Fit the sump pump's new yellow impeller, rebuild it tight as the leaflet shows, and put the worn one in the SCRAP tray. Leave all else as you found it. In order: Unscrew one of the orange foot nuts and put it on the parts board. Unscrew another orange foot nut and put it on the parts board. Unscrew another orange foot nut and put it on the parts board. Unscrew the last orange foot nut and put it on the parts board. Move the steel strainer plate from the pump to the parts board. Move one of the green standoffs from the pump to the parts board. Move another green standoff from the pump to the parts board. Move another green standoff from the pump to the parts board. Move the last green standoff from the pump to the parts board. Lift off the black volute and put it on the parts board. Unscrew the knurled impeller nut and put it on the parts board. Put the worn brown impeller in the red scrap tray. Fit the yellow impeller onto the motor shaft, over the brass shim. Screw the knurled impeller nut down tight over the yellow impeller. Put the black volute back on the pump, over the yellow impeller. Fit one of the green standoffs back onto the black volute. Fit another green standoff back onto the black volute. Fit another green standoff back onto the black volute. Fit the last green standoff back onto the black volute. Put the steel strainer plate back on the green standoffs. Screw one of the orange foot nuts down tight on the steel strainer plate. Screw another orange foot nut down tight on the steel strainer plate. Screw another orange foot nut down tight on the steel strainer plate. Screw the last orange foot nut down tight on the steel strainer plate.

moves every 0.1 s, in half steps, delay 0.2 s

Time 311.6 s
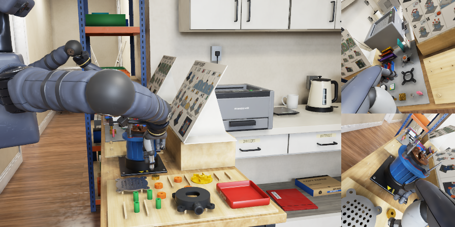C512 R483594507500600505482495598038t514521624i524573626m506573626r490541562l478540557e471525408 L423553627500600500415500448096t515512623i521394624m504394625r487393622l472396602e333538638

R492496494
Rr500500502
Rr500500502l501500501
hold
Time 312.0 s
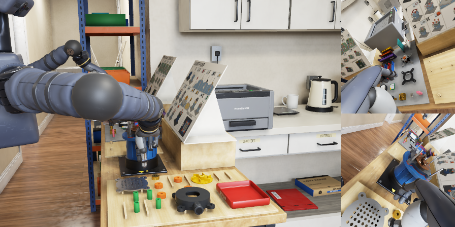C512 R480592504500600505482496598038t514520624i524574626m506573626r490541564l478540559e468525405 L423553627500600500415500448096t515512623i521394624m504394625r487393622l472396602e332538638

Rt500497501i499505501m500496497
Rt500487502i497515502m499482486
Rt501476500i495525499m499473469r500500501
Rt501474498i494525497m500477461
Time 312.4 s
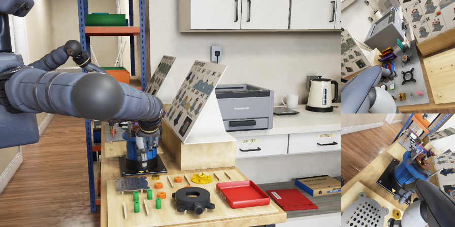C512 R480592504500600504482496598046t514511626i522585628m506559615r490541565l479540559e468525405 L423553627500600500415500448096t515512623i521394624m504394625r487393622l472396602e333538638

Rt500481497i494516496m501489469
Rt500490498
Rm500499494
Rm500501496
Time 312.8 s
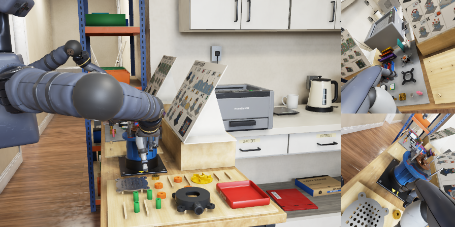C512 R480592504500600504482496598070t515489623i515605624m506543579r490541566l479540559e468525405 L423553627500600500415500448096t515512623i521394624m504394625r487393622l472396602e333538638

hold
Rm500501498
hold
hold
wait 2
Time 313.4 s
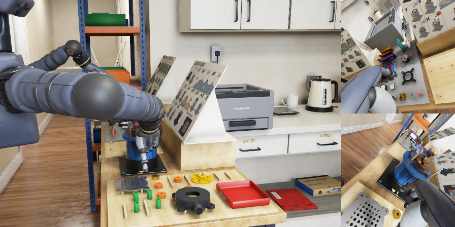C512 R480592504500600504482496598072t515488623i515606623m506544575r490541566l479540559e468525405 L423553627500600500415500448096t515512623i521394624m504394625r487393622l472396602e333538638

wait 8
R500472500500518500500t500512502i500486502
R499442502498538499500t500517502i500482502
R498410509497552500500t500514501i500485501
R496390520497560500500t500510500i500488500
R493390539497564500500t500510500i500488500
